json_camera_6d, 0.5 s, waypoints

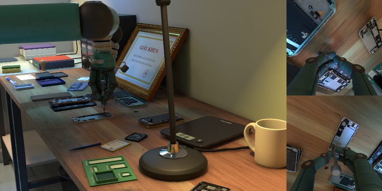R -127 0 1287, 3 97 24, -82 -12 56, 5, tips 0 -11 146, 12 11 146, -12 12 146. L -152 6 1442, -17 99 1, -34 -5 -94, 0, tips 0 6 145, 12 -4 146, -12 -3 146. Base. Camera 391, -2 -97 -25
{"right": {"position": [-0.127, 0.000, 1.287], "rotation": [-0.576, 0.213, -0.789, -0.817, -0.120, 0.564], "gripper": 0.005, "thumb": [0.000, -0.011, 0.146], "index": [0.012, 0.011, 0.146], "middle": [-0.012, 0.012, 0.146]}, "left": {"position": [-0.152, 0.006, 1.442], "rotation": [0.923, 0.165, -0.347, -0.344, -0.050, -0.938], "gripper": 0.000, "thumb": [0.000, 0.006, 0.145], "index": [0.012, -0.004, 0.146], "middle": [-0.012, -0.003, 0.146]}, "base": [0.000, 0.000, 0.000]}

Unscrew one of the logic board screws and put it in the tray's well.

{"right": {"position": [-0.130, 0.000, 1.286], "rotation": [-0.995, 0.000, 0.096, 0.093, -0.245, 0.965], "gripper": 0.000, "thumb": [0.000, 0.009, 0.136], "index": [0.012, -0.004, 0.140], "middle": [-0.012, -0.004, 0.138]}, "left": {"position": [-0.152, 0.006, 1.442], "rotation": [0.923, 0.165, -0.347, -0.344, -0.050, -0.938], "gripper": 0.000, "thumb": [0.000, 0.004, 0.144], "index": [0.012, -0.002, 0.145], "middle": [-0.012, -0.002, 0.146]}, "base": [0.000, 0.000, 0.000]}
